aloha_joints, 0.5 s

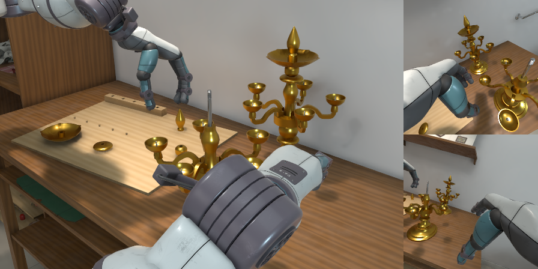R joints 28 44 34 112 85 -79 -9, 603 -498 278, 29 43 -85, 88 23 41, 119, tips 21 -14 152, 30 130 154, 6 130 155. L joints 116 38 -86 119 61 -84 99, 671 -9 277, -4 -25 -97, -98 -20 9, 65, tips 21 -15 153, 34 -101 155, 9 -101 155. Torso joints 471. Base. Camera 236 -939 664, 44 79 -42, 87 -50 -3
[2.023, 0.656, -1.510, 2.081, 1.061, -1.463, 1.733, 0.55, 0.021, -0.015, 0.153, 0.034, -0.101, 0.155, 0.009, -0.101, 0.155, 0.486, 0.772, 0.601, 1.958, 1.479, -1.373, -0.159, 1.00, 0.021, -0.014, 0.152, 0.030, 0.130, 0.154, 0.006, 0.130, 0.155, 0.471, 0.000, 0.000, 0.000]

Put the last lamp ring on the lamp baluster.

[2.035, 0.834, -1.600, 2.140, 1.120, -1.575, 1.534, 0.55, 0.021, -0.015, 0.153, 0.034, -0.101, 0.155, 0.009, -0.101, 0.155, 0.485, 0.772, 0.600, 1.957, 1.478, -1.373, -0.159, 1.00, 0.021, -0.014, 0.152, 0.030, 0.130, 0.154, 0.006, 0.130, 0.155, 0.471, 0.000, 0.000, 0.000]
